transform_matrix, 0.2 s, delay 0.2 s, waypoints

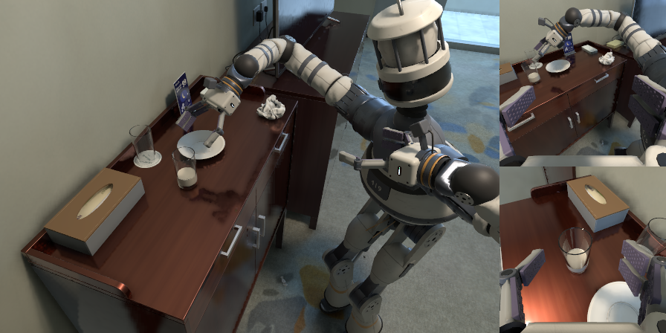R 532 -254 139, 78 26 -57, 32 -95 1, 100. L 255 72 242, 17 -95 -28, -99 -16 -6, 120. Camera 718 515 709, -31 -68 -66, -91 41 0
right matrix: 0.534 0.323 0.781 0.532 0.190 -0.946 0.262 -0.254 0.824 0.008 -0.567 0.139; gripper: 0.100
left matrix: -0.016 -0.986 0.167 0.255 -0.283 -0.155 -0.946 0.072 0.959 -0.062 -0.277 0.242; gripper: 0.120

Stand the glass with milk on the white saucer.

right matrix: 0.533 0.364 0.764 0.529 0.210 -0.931 0.298 -0.243 0.820 0.001 -0.572 0.135
left matrix: -0.015 -0.986 0.167 0.255 -0.283 -0.156 -0.946 0.072 0.959 -0.062 -0.277 0.242
